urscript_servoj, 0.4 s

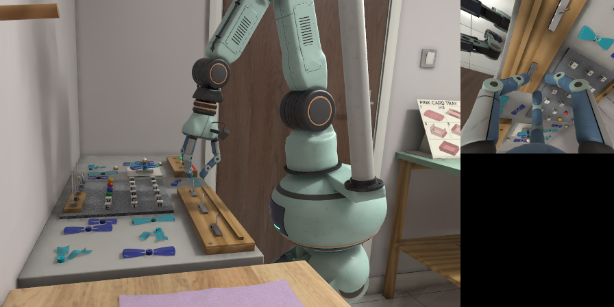R joints -17 -3 142 -10 23 23, 281 87 83, 14 3 -99, 99 4 15, 30, tips 0 -23 146, 20 12 147, -20 11 146. Torso joints 177. Base. Camera 333 1022 314, -15 -97 -19, -99 14 4
servoj([-0.2956, -0.0545, 2.4760, -0.1776, 0.3975, 0.3993])
rq_move(201)
set_thumb([0.000, -0.023, 0.146])
set_index([0.020, 0.012, 0.147])
set_middle([-0.020, 0.011, 0.146])
set_torso([0.177])
set_base([0.000, 0.000, 0.0000])

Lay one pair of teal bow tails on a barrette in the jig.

servoj([-0.4928, 0.0967, 2.2409, -0.2240, 0.5590, 0.9383])
set_thumb([0.000, -0.024, 0.146])
